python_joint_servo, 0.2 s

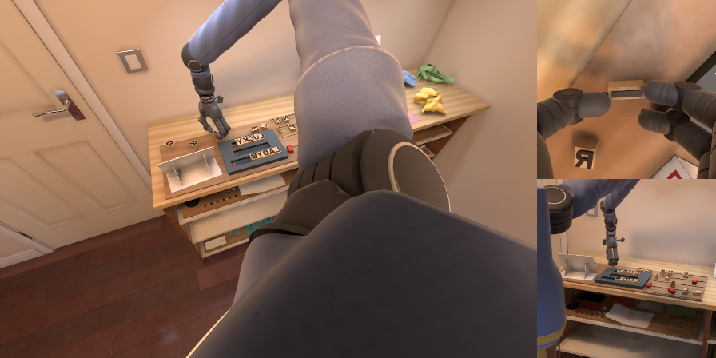R joints -57 126 21 93 -48 16 -54, 727 -634 41, 1 0 -100, -100 5 -1, 28, tips 0 -26 158, 15 25 160, -15 23 159. Torso joints 739. Base. Head -59 51. Camera 96 -74 709, 32 -53 -78, -86 -52 0
arm.servo_j([-0.993, 2.193, 0.372, 1.620, -0.837, 0.275, -0.941])
arm.gripper.move(0.028)
arm.move_thumb(0.000, -0.026, 0.158)
arm.move_index(0.015, 0.025, 0.160)
arm.move_middle(-0.015, 0.023, 0.159)
torso.move(0.739)
base.move(0.000, 0.000, 0.000)
head.move(-1.026, 0.889)

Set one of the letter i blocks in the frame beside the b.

arm.servo_j([-0.920, 2.179, 0.356, 1.660, -0.886, 0.288, -0.917])
arm.gripper.move(0.024)
arm.move_thumb(0.000, -0.025, 0.158)
arm.move_index(0.015, 0.022, 0.159)
arm.move_middle(-0.015, 0.022, 0.159)
head.move(-1.024, 0.889)
